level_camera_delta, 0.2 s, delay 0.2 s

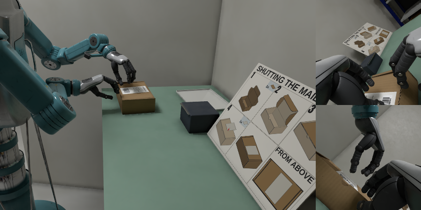R -169 406 1017, 71 66 25, 62 -75 23, 18, tips 15 31 124, 21 63 125, 4 66 126. L -120 366 1071, 31 93 -21, -76 38 53, 33, tips 18 -20 126, 21 -67 125, 4 -67 125. Base. Camera 476, 2 40 92, 100 -4 0

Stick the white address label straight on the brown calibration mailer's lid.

R530458436492492517511t500495501i500504501m500502499 L483459526498485497505t497498499i500495501m500495500 B500500500
